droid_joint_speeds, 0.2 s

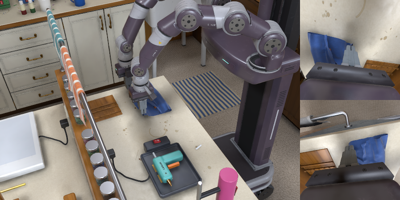R joints -2 45 32 72 0 31 -89, 511 -171 835, 1 0 -100, -100 -2 -1, 2. L joints -21 58 13 75 0 34 -67, 508 17 834, 0 0 -100, 100 2 0, 2. Torso joints 737. Base. Camera 823 1033 1780, -25 -72 -64, -93 36 -4

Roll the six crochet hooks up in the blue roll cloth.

[-0.02, -0.30, 0.10, 0.27, -0.05, -0.11, 0.06, 0.97, -0.04, -0.26, 0.07, 0.24, -0.03, -0.08, 0.07, 0.97, 0.000, 0.000, 0.000, 0.00]
